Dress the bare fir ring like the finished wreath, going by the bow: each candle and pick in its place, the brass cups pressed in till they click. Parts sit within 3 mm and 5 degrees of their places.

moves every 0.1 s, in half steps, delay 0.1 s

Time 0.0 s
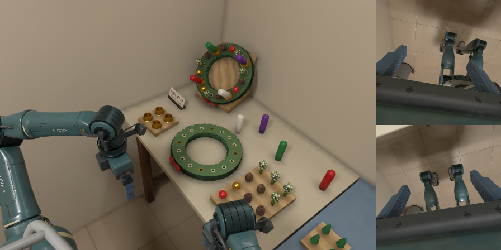C544 R522674312500600501555501417110e536632238 L457664360500600500554500416110e384627370

hold
B502501503
B507505511
B515510522
B522515534
B528520544
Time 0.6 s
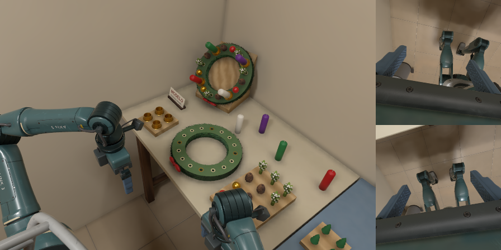C544 R521674324500600501560501420110e539632251 L453664368500600500559500419110e380627373

B533524552
B538528560
B542531567
B546534573
B548536577
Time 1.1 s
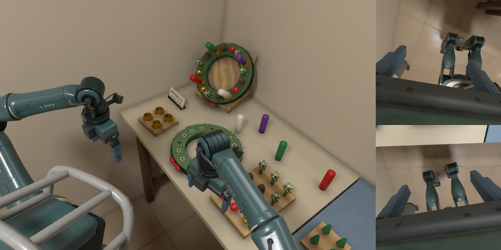C544 R511674368499600501577501436110e546632302 L435664395500600500576500435110e363627383

B549536578
B548536578
B548536576
B546534573
B543532569
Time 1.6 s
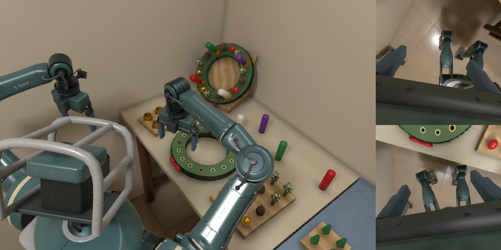C544 R486674418499600500592501461110e538632365 L405664422500600500592500460110e339627390

B539529563
B535526555
B530522548
B524517538
B517511527
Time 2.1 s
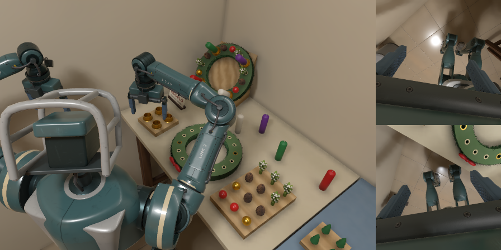C544 R460675447500600500598500481110e522632405 L380664435500600500598500479110e322627390

B510506515
hold
hold
hold
hold
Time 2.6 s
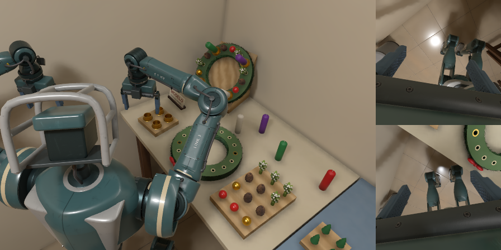C544 R457674450499600500599501483110e520632410 L377664436500600500598500482110e320627389

hold
R505510510500500500460
R513522525499502497460
R523540543498504499460
R528552556500504500460
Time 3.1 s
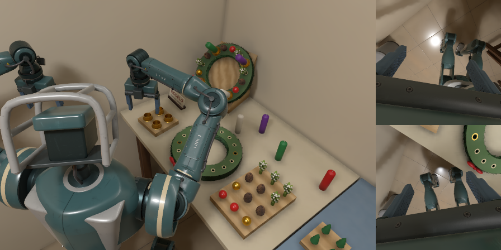C544 R459679455500600500598500482087e520635412 L377664436500600500598500482110e320627389

R534562566500506500467
R534566569500506500500
R534570569500506500500
R533570568
R529566559503504499500e488530519
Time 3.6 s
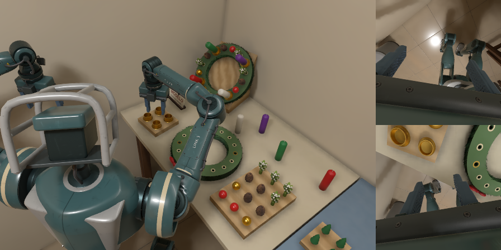C544 R468697474500600499597500477054e519647419 L377664436500600500598500482110e320627389

R523562546e493530515
R513548527e495524511
R506532513500500500500
R502516504
hold
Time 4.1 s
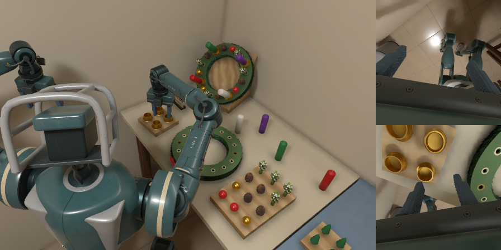C544 R472708481500600500597500476054e518652421 L377664436500600500598500482110e320627389

hold
hold
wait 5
R493508500
R483520504
R474532507
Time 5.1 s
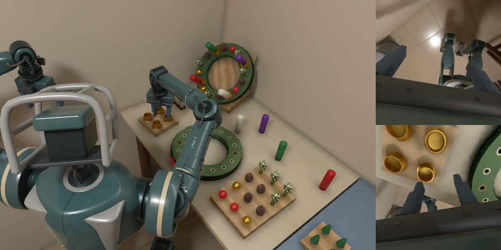C544 R470710481500600500597500476054e517653422 L377664436500600500598500482110e320627389

R469538508
R472532506
R481524504
R491512504
hold
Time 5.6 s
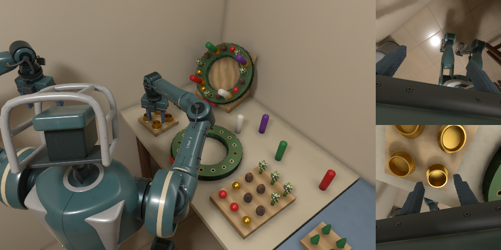C544 R464718482500600500597500476054e512657424 L377664436500600500598500482110e320627389

hold
hold
R500514500
R500528500
R500530500
R500520500
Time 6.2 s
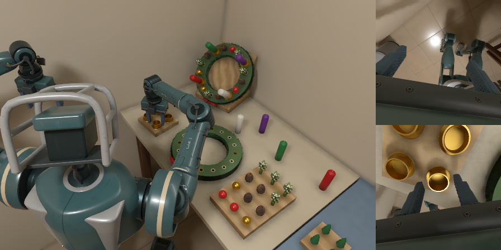C544 R464722482500600500597500476054e512659425 L377664436500600500598500482110e320627389

hold
hold
R500500500500500500474
hold
hold
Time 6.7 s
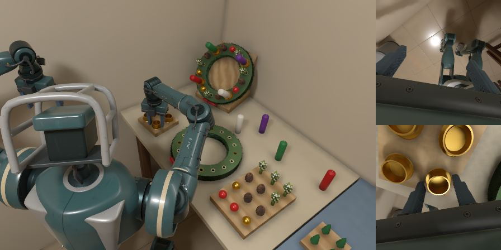C544 R464723482500600500597500476040e512660425 L377664436500600500598500482110e320627389

hold
hold
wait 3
R500492500
R500482500
R500468500
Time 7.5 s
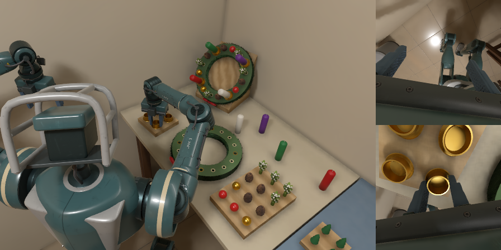C544 R464721482500600500597500476036e512659425 L377664436500600500598500482110e320627389

R502458497
R516452482
R534452465
R559464445
R573476430e590472448
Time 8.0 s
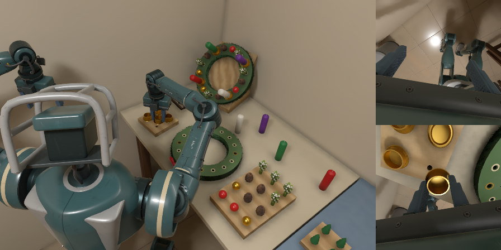C544 R471710475500600500597500476036e522652419 L377664436500600500598500482110e320627389

R577486423
R577494423
R566508433
R553520446
R532528468
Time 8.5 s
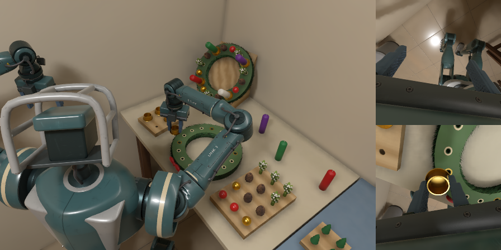C544 R490710457500600500597500476036e544651404 L377664436500600500598500482110e320627389

R513530487
R504520498
hold
R500500500
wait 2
R500504500
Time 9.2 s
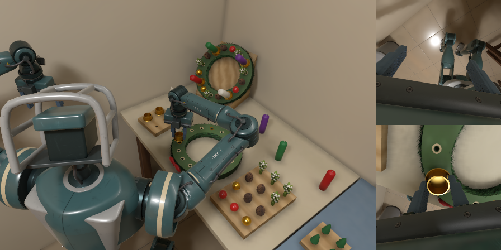C544 R491714455500600500597500476036e545653403 L377664436500600500598500482110e320627389

R501510503
R501512503
R502510501
R500510500
R500510500
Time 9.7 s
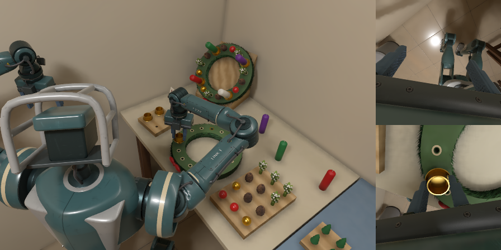C544 R492717456500600500597500476036e546654403 L377664436500600500598500482110e320627389

R500512500
R500512500
R500512500
R500516500
R498516499
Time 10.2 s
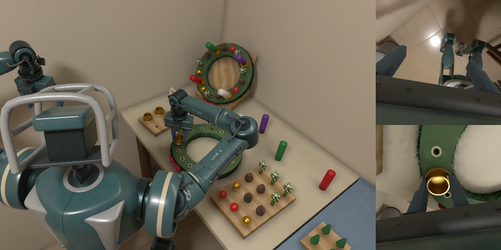C544 R492719456500600500597500475036e546655404 L377664436500600500598500482110e320627389

R498516499e499500502
R500520500
R500524500
R500528500
R498528499
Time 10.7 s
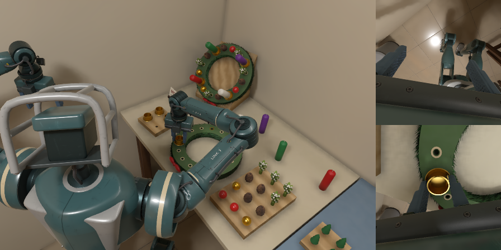C544 R492721456500600500597500475036e546655404 L377664436500600500598500482110e320627389

R498528499
R498534499
R500538500
R501502503500500500500
R500500500
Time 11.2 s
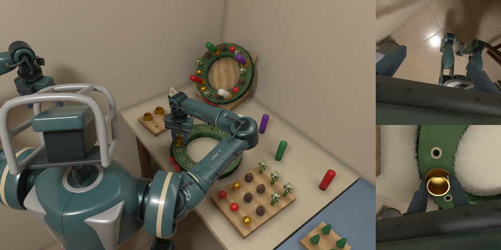C544 R492721456500600501597500475036e546655404 L377664436500600500598500482110e320627389

hold
hold
hold
hold
R498494496497500501510
R498492496497500501509
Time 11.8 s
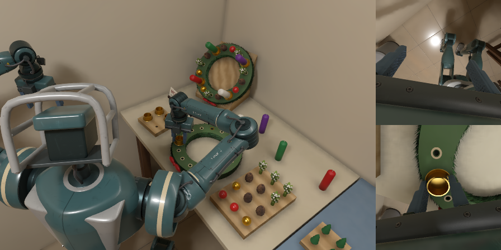C544 R492721456500600500597500475036e546655404 L377664436500600500598500482110e320627389

hold
R500494500
R502484501
R501468503
R493464515500502500500
